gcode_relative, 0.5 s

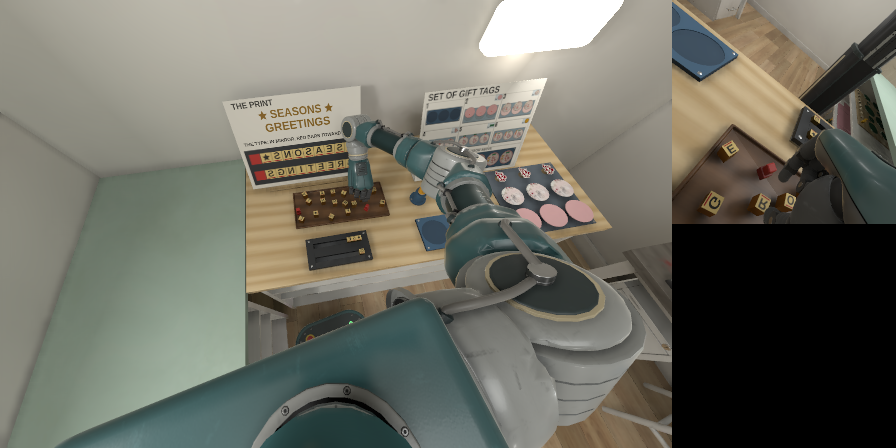R 491 -262 858, 0 0 -100, -98 18 0, 17, tips 15 25 124, 15 69 126, 6 43 74, -10 40 65, -22 39 59. Base. Head -20 64. Camera 113 -26 1520, 41 -15 -90, -34 -94 0

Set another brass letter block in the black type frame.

G91 G1 X4.4 Y-3.4 Z-5.9 A0.0 B0.0 C0.0 S14.1
M100 (thumb) -0.1 2.0 0.0
M100 (index) -0.6 -4.0 0.1
M100 (middle) 0.3 0.0 1.2
M100 (little) -0.1 0.0 1.2
